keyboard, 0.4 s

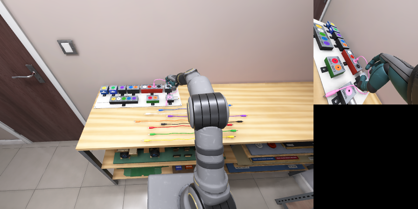R 75 496 617, -17 97 20, -45 -25 86, 11, tips 14 23 91, 14 56 91, 5 36 62. Base. Camera 645, 0 73 68, 100 0 0

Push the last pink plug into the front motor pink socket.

> a5 f42 s13 i3 q21 l12
